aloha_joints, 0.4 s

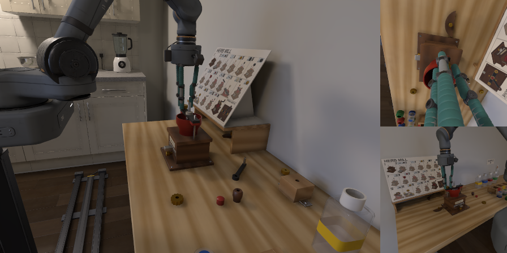R joints 26 -51 23 102 -18 65 -136, 525 76 183, 0 0 -100, 61 79 -1, 31. Torso joints 776. Base. Camera 303 -634 381, 31 88 -36, 95 -31 4
[0.458, -0.881, 0.403, 1.777, -0.311, 1.133, -2.368, 0.24, 0.776, 0.000, 0.000, 0.000]

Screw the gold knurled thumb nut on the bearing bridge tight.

[0.477, -0.908, 0.406, 1.772, -0.314, 1.131, -2.775, 0.10, 0.776, 0.000, 0.000, 0.000]
